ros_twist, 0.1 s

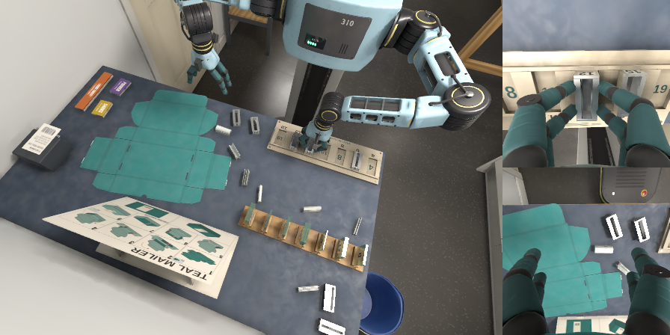R 332 -341 201, 0 0 -100, 0 100 0, 112, tips 19 -66 131, 19 66 131, -19 66 131, -19 -66 131. L 342 64 43, -2 -3 -100, -2 -100 3, 24, tips 19 20 130, 19 -20 130, -19 -19 131, -19 21 130. Base. Camera 875 4 830, -41 -14 -90, -35 94 2

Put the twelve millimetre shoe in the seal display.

right_twist: {linear: {x: 0.000, y: 0.000, z: 0.000}, angular: {x: 0.00, y: 0.00, z: 0.00}}
right_gripper: {position: 0.112}
right_thumb: {thumb_x: 0.000, thumb_y: 0.000, thumb_z: 0.000}
right_index: {index_x: 0.000, index_y: 0.000, index_z: 0.000}
right_middle: {middle_x: 0.000, middle_y: 0.000, middle_z: 0.000}
right_ring: {ring_x: 0.000, ring_y: 0.000, ring_z: 0.000}
left_twist: {linear: {x: -0.003, y: 0.000, z: -0.025}, angular: {x: 0.00, y: 0.00, z: 0.00}}
left_gripper: {position: 0.009}
left_thumb: {thumb_x: 0.000, thumb_y: 0.000, thumb_z: 0.000}
left_index: {index_x: 0.000, index_y: 0.000, index_z: 0.000}
left_middle: {middle_x: 0.000, middle_y: 0.000, middle_z: 0.000}
left_ring: {ring_x: 0.000, ring_y: 0.000, ring_z: 0.000}
cmd_vel: {linear: {x: 0.000, y: 0.000}, angular: {z: 0.00}}
